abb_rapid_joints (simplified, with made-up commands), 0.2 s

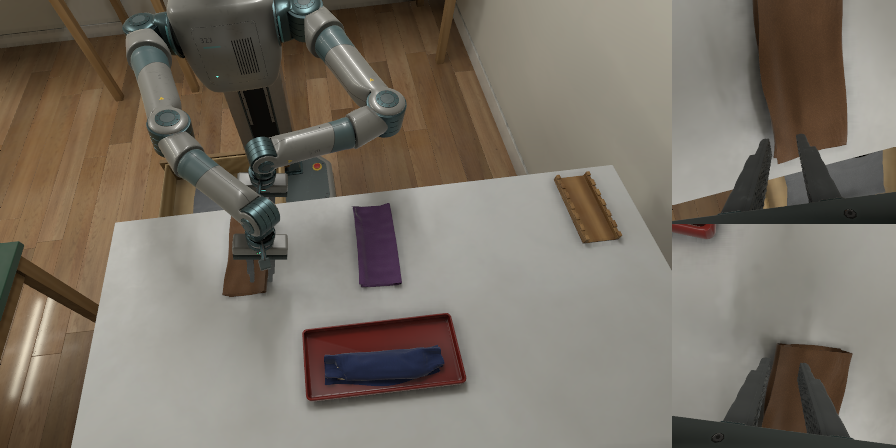R joints 92 -11 -100 33 -93 90 -134, 780 35 905, 10 -19 -98, -4 -98 19, 36. L joints 85 28 -84 104 89 -84 74, 584 45 906, 0 -19 -98, -3 -98 19, 33. Torso joints 653. Base. Camera 1259 242 1934, -51 1 -86, 11 99 -6
T_ROB_R: MoveAbsJ [92.1,-11.0,-99.7,33.4,-92.7,89.6,-133.6], v10, fine, tool0;
T_ROB_R: g_MoveTo 36.4;
T_ROB_L: MoveAbsJ [84.9,27.9,-83.8,103.9,88.9,-83.9,74.2], v10, fine, tool0;
T_ROB_L: g_MoveTo 33.0;
Set_torso [653.2];
Set_base [0.0,0.0,0.0];

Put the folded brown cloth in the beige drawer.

T_ROB_R: MoveAbsJ [90.9,-11.2,-100.1,33.0,-93.2,88.6,-133.6], v80, fine, tool0;
T_ROB_L: MoveAbsJ [83.6,27.7,-84.4,103.7,87.4,-83.0,74.0], v80, fine, tool0;
Set_base [-0.1,0.0,0.0];
